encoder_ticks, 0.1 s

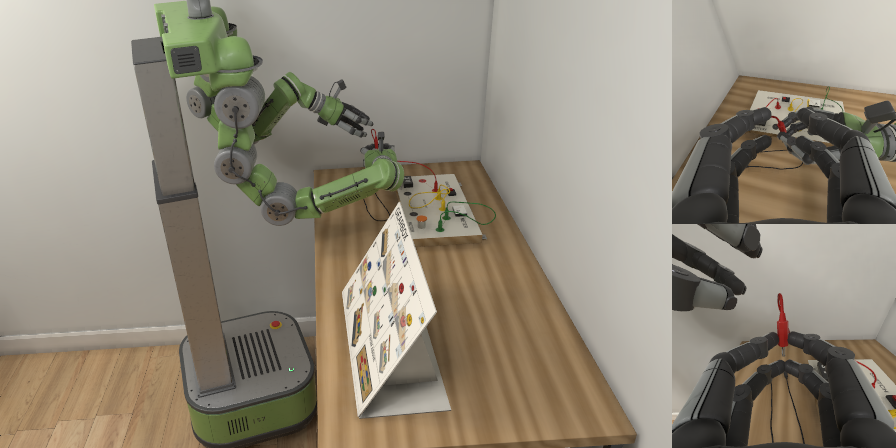R joints 21 -11 37 86 126 -124 64, 488 -90 209, 25 95 -17, 97 -25 0, 7, tips 18 -12 146, 18 11 147, -18 6 146, -18 -5 146. L joints -57 -33 80 88 -5 -110 159, 453 -78 297, 84 -9 -54, -11 -99 0, 28, tips 19 22 146, 18 -22 146, -18 -23 146, -18 22 146. Torso joints 683. Base. Camera -102 -1689 980, 23 83 -51, 95 -30 -5
2285,1920,2474,3032,3485,640,2780,7,18,-12,146,18,11,147,-18,6,146,-18,-5,146,1394,1678,2962,3045,1986,794,3854,28,19,22,146,18,-22,146,-18,-23,146,-18,22,146,683,0,0,2048

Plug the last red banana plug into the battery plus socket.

2285,1920,2474,3031,3485,640,2780,0,18,-1,142,18,-4,140,-18,-8,139,-18,10,138,1403,1678,2957,3046,1989,807,3852,29,19,22,146,18,-23,147,-18,-23,147,-18,23,146,683,0,0,2048
